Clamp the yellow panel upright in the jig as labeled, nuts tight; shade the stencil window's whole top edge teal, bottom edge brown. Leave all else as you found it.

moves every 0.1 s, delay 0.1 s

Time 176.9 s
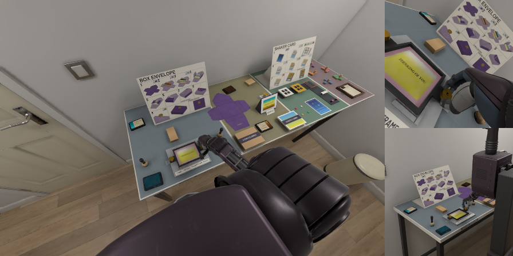C557 R513673326499600499465501593018t512524604i521556606m504555605r492534551l482533545e568622257 E471557

R500499501501486499500t499496500i500504500m500505500
R500500501501451500500t501494500i499505500m500506500r500500502l500500501
R500500500500440501500t501494500m501503500l500500501
R499500500499440501500t501497500l500500502
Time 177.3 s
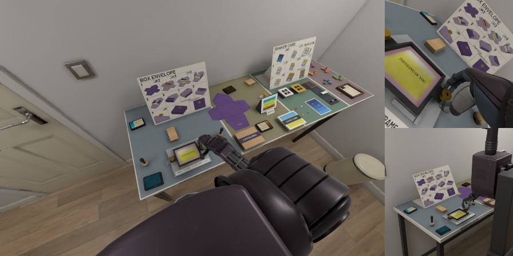C557 R513673326501600501445500584029t511519604i521560606m504561605r492534552l482533547e569622257 E472557

R498500499499442500500r500500502l500500502
R499499500499444500500t501505500i500493499m500495500r500500502l500500503
R502499501499446500500l500500502
R502499502500446500500m500495500
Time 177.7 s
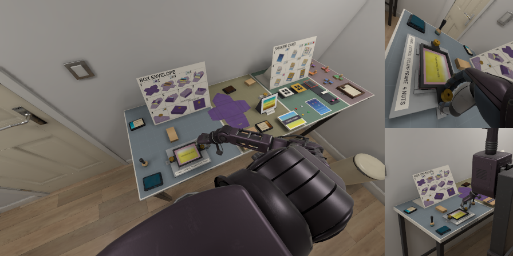C557 R513673326501600500402501521027t512519604i520558605m505559605r492534555l482533550e584601286 E471557

R499499500499443501500t500503500i499500500m501500500
R499498498499453501500t500503501
R499498499499493501500
R499500499500534500500t500504499i499496499m500495499
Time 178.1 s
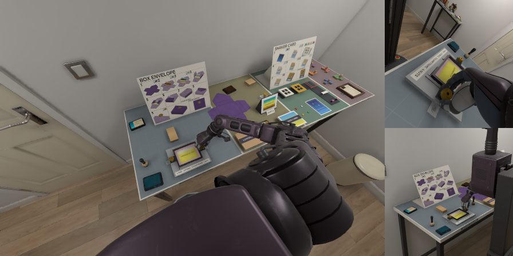C557 R513673326501600500409501458023t513523605i520559606m506560606r492534555l482533550e577599298 E471557

R499500498500556500500t501515494i499490497m499489496r500500498l500500498e525497473
R498498498501558501500t503526488i498483495m499484494l501500498e518514456
R497498499501559501500t504529485i498481494m499482492r500500497e506533439
R497498500501560501500t505530485m499482492l501501498e489547426
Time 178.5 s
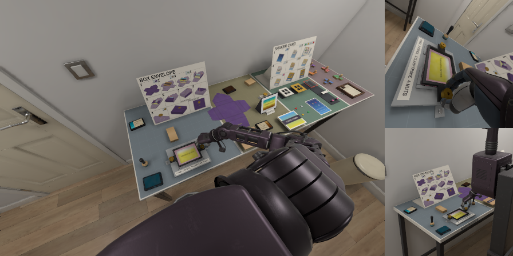C557 R513673326501600499403501525018t512526603i520556605m505557605r492534553l482533549e583600289 E471557

R498498501501561501500t505532484i497482494m499482492r500500498
R499498502502563500500t504525490i498487496m499486495l500500499
R500498502502564500500t501509497i499496499m500496499r500500501l500499501
R501498501501556499500t500499500i500501500m501502500r500500501e429534448
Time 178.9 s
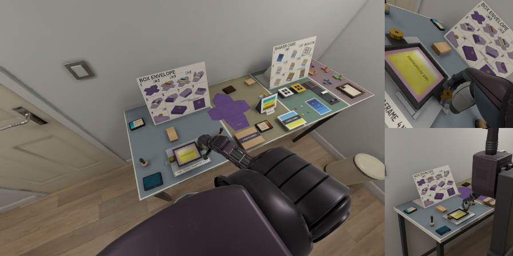C557 R512673326500600500452500587017t513525604i521555605m505556605r492534551l482533547e573619261 E471557

R501498501501517499500t499498500i500504500m501504500
R500499502501473499500t499497500i500504500m500505500
R501500501500445500500
R500500500499439501500i500501500m500501500
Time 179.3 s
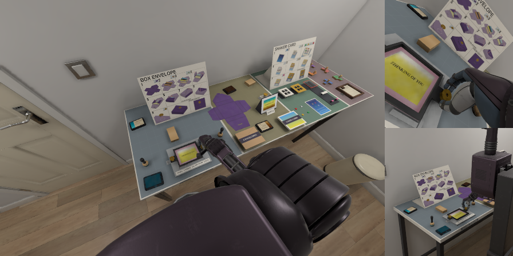C557 R513673327501600501458500591026t512522604i521559605m506560605r492534553l482532548e565625253 E472557

R498499499499440501500
R498499499499442500500t501502501i499496500m500496500r500500503l500500502
R500500500499445500500t501503501i499495500m500495500
R503500502499446500500t501499500i499495500m500495500
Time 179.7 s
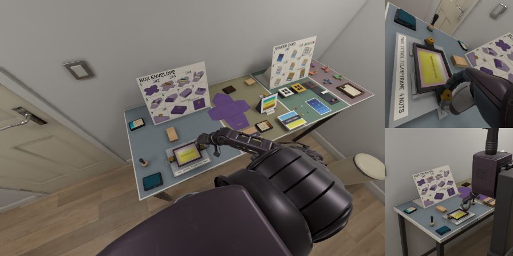C557 R512673326501600500406501534024t512522604i520558605m506559605r492533554l482532549e584605281 E471557

R502499501499445501500t500503499i500498499m500498499
R500499499499442501500t501516495i499492498m499492497r500501499l500501499
R499498498499451501500t503528489i498485495m499487494r500500497l500500498
R499498499499471501500t504533483i497480493m499482492l501500498
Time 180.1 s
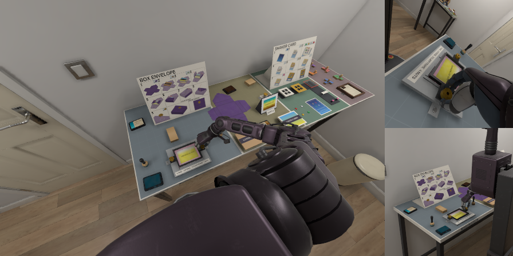C557 R513673326501600500408501461019t513526604i520557605m505557605r492534555l482533549e579599297 E471557

Rl501500498
Rt504531484r500500498l501500498
Rt504529486m501484493r500500498l500500498
R499498498501504500500t503526489i498484495m501486494r500500498l500500498
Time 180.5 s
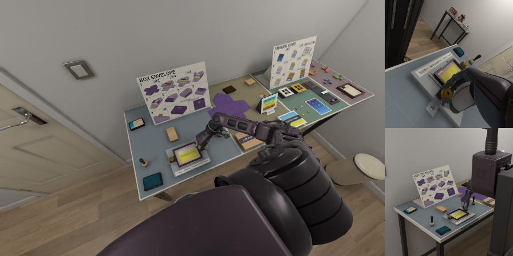C557 R513673326500600500415500447017t513527604i520557605m504556605r492534552l483533547e574601300 E471557

R499499498501523500500t502523490i498486495m501488495r499500498l500500498
R500499498501545499500t501520492i498488496m500490496r499500498
R500499498500558500500t501517494i498490497m500491497r500500498l500501498e528492475
R498498498500559501500t501515495m500492497r500501498e521508461
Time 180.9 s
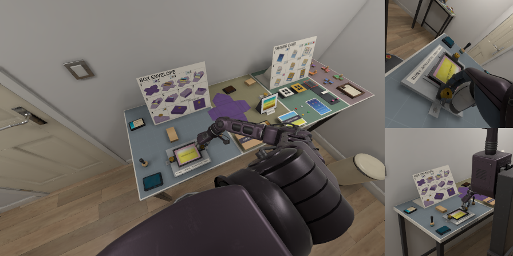C557 R513673326502600500401502483018t512527604i520557605m505557605r492533549l482533545e579599297 E471557

R497498499500558501500t502516495m500491497e508529443
R497498499501559501500t503518493m500490496l500501499
R499498501502560500500m500491497r500501499e472553421
R500498501502562500500t503517494i499492498m500493497
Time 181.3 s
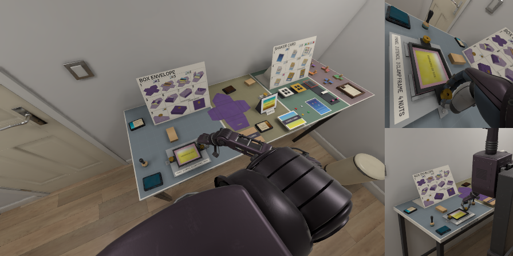C557 R512673326500600499418501557018t511525604i520556605m505556605r492534548l482534543e582608277 E471557

R501498502501564500500t501507498i499497499m500497499
R501499501501560499500t499499500i500501500m500501500r500499501l500499501e424537444
R501499501501526499500t499497500i500502500m500503500
R500499501501481499500t499496500i500504500m500505500
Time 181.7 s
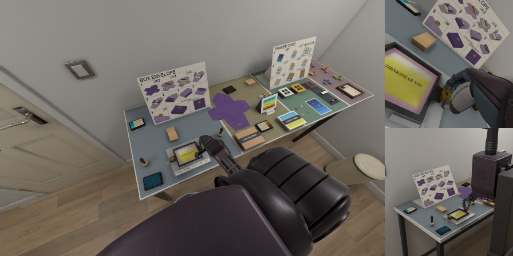C557 R513673326500600500483500599021t511523604i520557605m505557605r492534548l482534543e560626250 E471557

R500500501500448499500t500496500i500504500m500505500
R500501500499439500500i500501500m500502500
R499501500499440500500t501497500r500500503l500500501
R498500499499442500500t502500500m501499500r500500506l500499503
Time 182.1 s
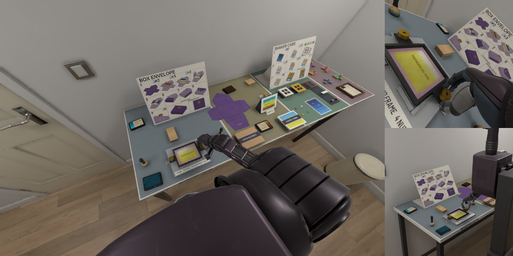C557 R512673326500600500428500570029t511519604i520561605m505561605r492534548l482534544e576617264 E471557

R500499500499444500500t502505500i500495500m501495500r500500507l501499506
R503500502499447500500t501504500
R502499502500446500500t501504500i499495500m500495500
R500499500500442501500t501500500i499498500m500499500
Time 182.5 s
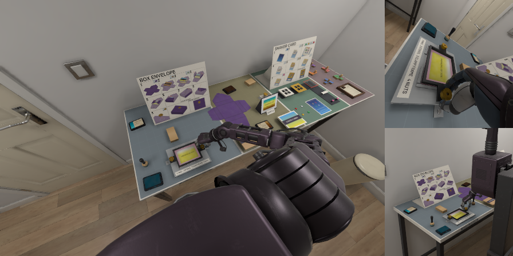C557 R513673326501600500400501502023t512522604i521558606m505558605r492534555l482532550e584599291 E471557

R499499498499457501500t501510498i499493498m500494498r500500499l500501499
R499499498499497501500t502522492i498486496m500488495r500500497l500500498
R500500498500537499500t504533484i497480493m499482492
R501499498500556500500m499484492l501500498e525496473
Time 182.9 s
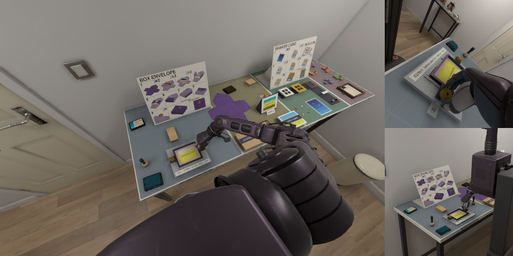C557 R513673326501600500404501471018t512525604i520556605m506556605r492534554l482533549e578600297 E472557

R498498498500558501500i497481493m499483492r500500498l501500498e516515456
R497498499500558501500t504528487m500483493r500500498e504535438
R497498500501559501500t504527488i498483494m500485494r500500498l500500498
R499498501502562500500t504524490i499486495m500488495r500500498l500500498
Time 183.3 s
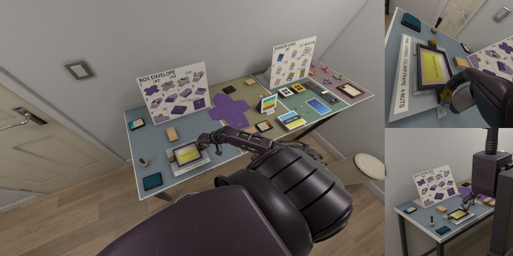C557 R512673326500600499411501545017t512526604i519556605m505555605r492534552l483533547e583604282 E471557

R500498501502563499500t503516494i499491497m500492497l500500499
R500498501501563499500t501505498i499497499m500498499r500500501l500500501
R501499501501553500500t500499500i499501500m500501500
R501499501501513500500t499497500i499503500m500503500e486505490
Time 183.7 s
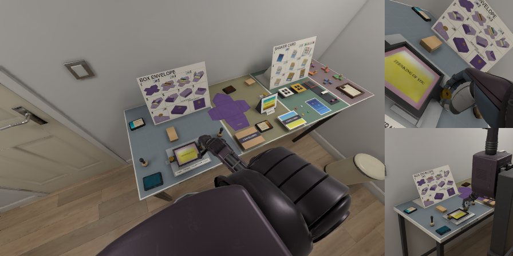C557 R513673326500600500472500596019t512524604i520557605m505556605r492533551l482533546e566624254 E471557

R500499501501470499500t500494500i499505500m500505500
R500500501500444499500t500494500i500506500m500506500r500500502l500500501
R500501500499438500500i501502500m500503500
R499500499499441501500r500500503l500500501
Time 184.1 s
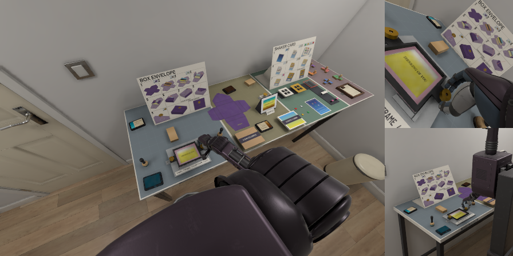C557 R512673326501600501439500579031t512518604i519562605m505561605r492533553l482533547e572620260 E471557

R499499499499443500500t501505501i500495500m501495500l500500503e526445578
R500499500499445500500t501505501i500495500
R502499502499446500500i500495500m500495500
R501499502499445500500t500503500m500499500
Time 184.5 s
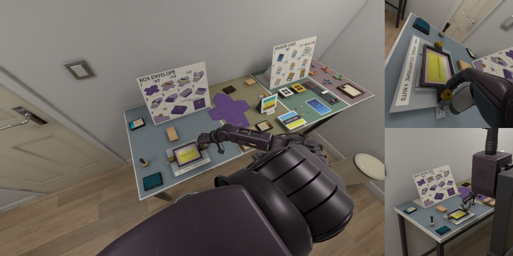C557 R513673326501600500401501515024t513521605i520558605m506558605r492533555l482533550e584600288 E471557

R500499500499442501500t501510497i499495498m500495498l500500499
R499499498499468501500t502522492i498488496m500489496r499500498l500500498
R499499498500511501500t504531485i498482494m499483493
R500499498500546500500t504532484i498482494m499483493r500500497l501500498
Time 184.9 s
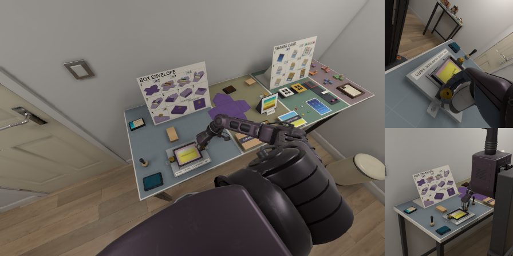C557 R513673326501600500408501461018t513526604i520557605m505556605r492533554l482533549e577600298 E471557

R499498498500558500500t504532483i497481493m499483492l501501498e524500468
R497498498500558501500t504531484r500500498e513521450
R497498499501559501500t504528486i497482494m501484493r500500498l500500498e499540433
R498498500501560501500t503525489i499485496m502487495r500500498l500500498
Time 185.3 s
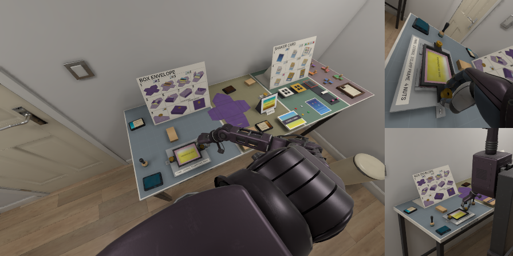C557 R513673326501600499405501533017t513526604i519556605m503555605r492533552l483534547e583602287 E471557

R498498501501562500500t503523490i499487496m501489495r500500498
R499498501501562499500t502513496i499493498m500493498r500500499
R500498501501563499500t501502500i499500500m499499500r500500501l500500501
R501498501501543499500t501499500i499502500m499502500
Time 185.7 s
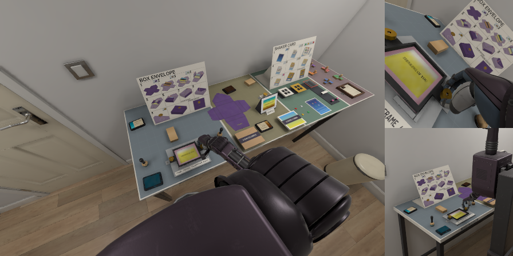C557 R512673326500600499459501591018t512525604i521556605m505556605r492533550l482534545e571621259 E471557

R500499501501499499500t500497500i499504500m499504500e505498502
R500500502501460499500t500493499i499506499m499505499r500500501l500500501e558473541
R501500501500442500500t500493500i500504500m501504500r500500502l500500501
R500500500499439501500t500495500i500501500m501502500l500500501
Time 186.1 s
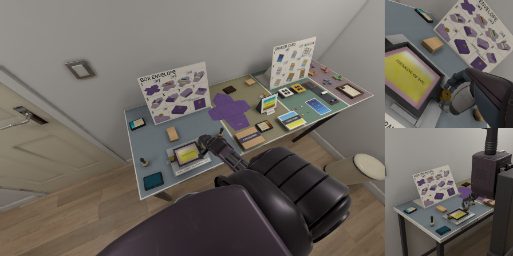C557 R513673327501600501451500587028t512520604i520561605m504560605r492533551l482534546e568623256 E472557

R498500499499441500500t500499500r500500502l500500501
R499500499499443500500t500505500i500496500m501496500r500501503l500499503e518448574
R501500500499446500500i500496500
R502499502499447500500i500496500m501495500
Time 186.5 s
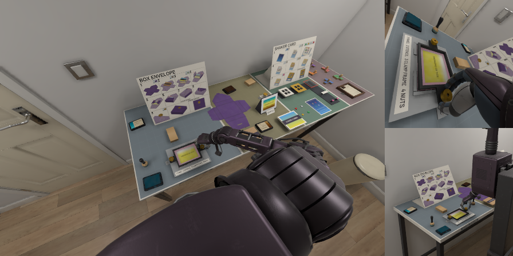C557 R513673326501600500404501527028t512519604i520560605m505560605r492534554l482533548e584603284 E471557

R500499501500444500500t500503500i500496500m500501500
R499498499499442501500t500503500i500499500m500501500
R499498498499458501500i500499500
R499498499499481501500t501505499i499496499m500495499
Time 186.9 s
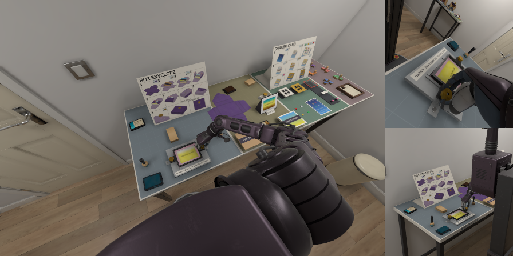C557 R513673326501600500411501455023t512523604i520558606m505560605r492534555l482533550e577600298 E471557

Rt502516494i499490497m500489496r500500498l501501498
Rt502520493i499487497m499488496
Rt502521492i499488497m499488496r500500497
R499500500500511500500t501518493i498490497m500489496l500500498
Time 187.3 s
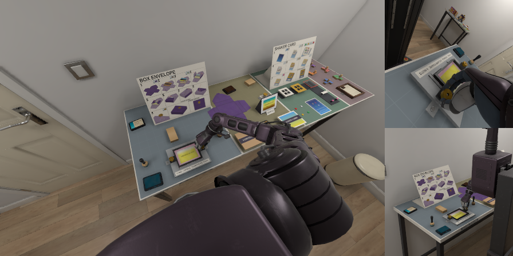C557 R513673326500600500415500447018t513526603i520556605m505557605r492534554l482533548e574601300 E471557

R499500500500532499500t501516495i498492498m500491497r499500498
R500500500501551499500r499500498l500500498
R499500500501559500500t501517494r500500498l500500498e527497471
R498499500501558501500t501519493i499490497m500489496r500500498e516517454
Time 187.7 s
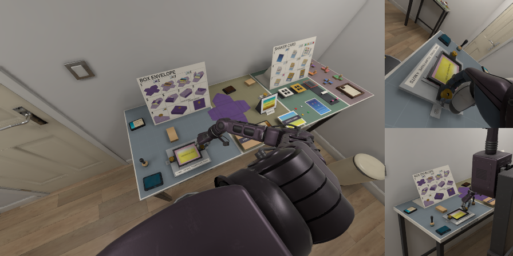C557 R513673326501600500400501491018t513526604i520556605m505558605r491534551l482533546e580599296 E471557

R497499500500558501500t501517494m500489496r500500498l500501498e502536437
R498499501501559501500i499492497m500491496r500501498
R499499502501561500500r500501498
R501499502501562499500t500512496i499496499m500494498r500500499
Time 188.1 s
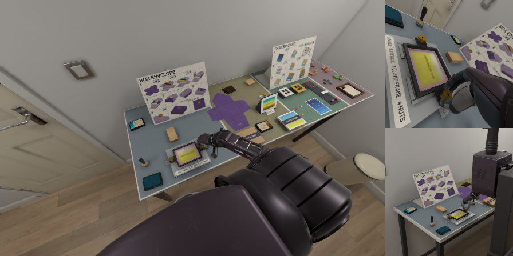C557 R512673326499600499423500564018t513525604i521555605m505557605r492534549l482534544e581610274 E471557

R501499502501564499500t500503499i500499500m500499500r500499501
R502500502501550498500t500499500i500501500m500502500l500499501
R501500501500508499500t500497500i500503500m500504500e492504495
R500500501500465499500t500497500i500504500m500505500
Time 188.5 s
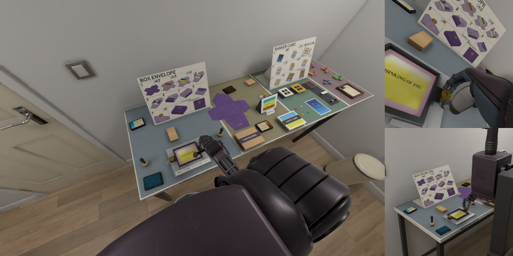C557 R513673327500600500485500599022t513523604i521557605m505557605r492534549l482534544e558627249 E471557

R500501501500442499500m500502500
R500501500499438500500t500499500
R499500498499440500500t500498500r500500501l500500501
R499500498499443500500t500504500i499495500m500496500r500500506l501499505e524446576
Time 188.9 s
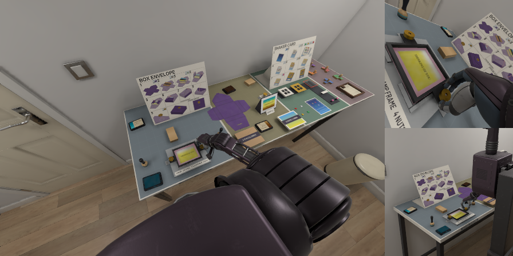C557 R512673326500600500423500563027t513520604i521560605m505561605r492534549l482533545e577615268 E471557

R501500499499445500500
R503500501499446500500i499495500m500496500
R502499501499444500500t499498500i500497500m500496500
R500499500499442501500t500504499i499495499m500498499
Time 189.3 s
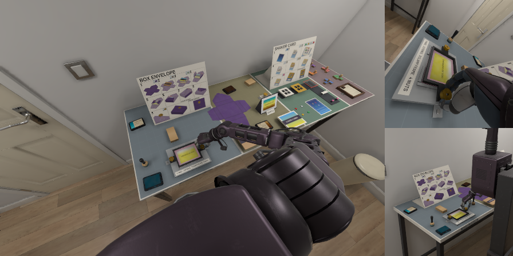C557 R513673326501600501400501495022t513523604i520558606m505557605r492534555l482532550e583599292 E471557

R500499499499472501500t501512497i499492498m500494498r500500498l500501499
R501499498500515500500t502520493i498489496m500492496l500500498
R502499498500548499500t501518494i498490497m500493497r500500497l501500498
R500499497500558501500t501515495l501500498e523502467
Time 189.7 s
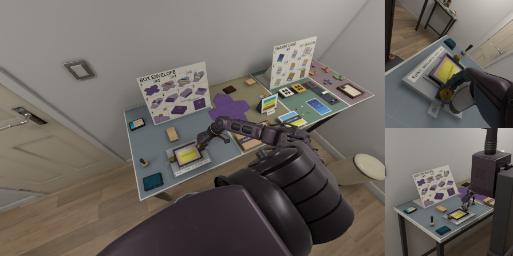C557 R513673326501600500403501477018t512526603i521557605m505556605r492534554l482533548e579600296 E472557

R498499498500559501500t503515495i498488497m500491497r500500498l501500498e512523448
R497498499501559501500r500500498l500500498e497541431
R498498500501560501500t505516495i498490497r500500498l500500498
R499498501501562500500r500500498l500500498
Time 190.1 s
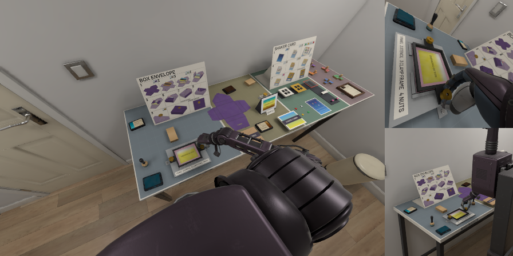C557 R512673326500600499415501552018t510525604i520555605m505556604r492534551l483533546e583607279 E471557

R500498501501563500500t503509498i499495499m500496499r500500499l500500499
R501498501501564499500t499500500i501500500m500501500r500500501l500500501
R501499501501539499500t499498500i500502500m500503500e452522466
R500499501501494499500t500496500i500504500m500505500
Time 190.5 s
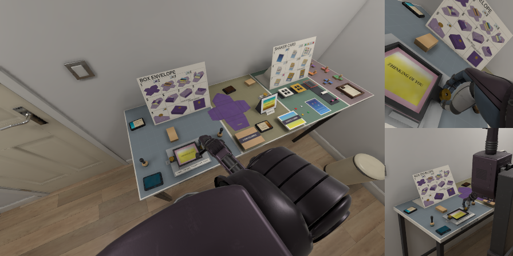C557 R513673326500600499480500598020t510523604i521557606m505556605r492533550l482533545e561626251 E471557

R500500501501456500500
R500500500500440500500m500501500
R499500499499438500500t501498500i500502500r500500501l500500501
R498500499499441500500t502498500m500500501r500500502
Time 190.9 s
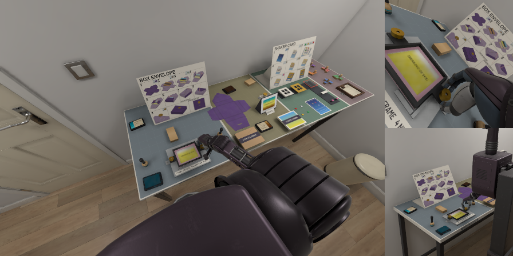C557 R512673326501600501432500573027t510520604i521560606m505560605r492533551l482533546e574618262 E471557

R499500499499444500500t502504501i499493500m500496501r500500504l500500504e518448573
R502499501499446500500i499493500
R502499502499447500500m500494500
R500499501499443501500t501502499m500498499
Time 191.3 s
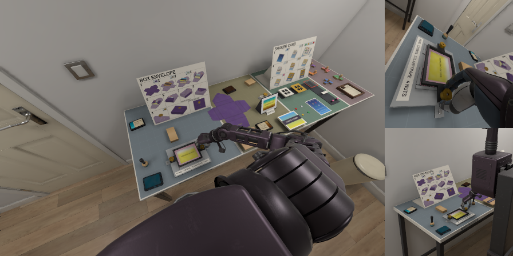C557 R513673326502600500400502508022t512523605i520558606m505558606r492533555l482533550e584600289 E471557

R499498499499447502500t501507498i499493498m500495498r500501499l500500499
R499498498499481501500t500501500i500494499m500496499r499500500l501500500
R500499498500521500500t500504499i499493498m500496499
R501499498500547500500t500512497i499491498m500493498r500500499l500500499
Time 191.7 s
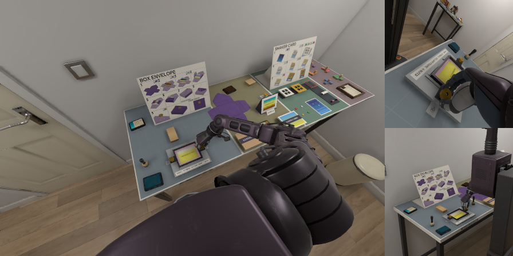C557 R513673326501600500407501463020t513524605i521557606m505556606r492534555l482533550e577600298 E471557

R501499498500552501500t502519494i498488497m500490496r500500497l500500498
R499499499500553501500t504517495e516509466
R498499500500551501500t505514496i498490497l501500498
R499498501501537501500t506511497i498492498m499491497r500500498l501501498
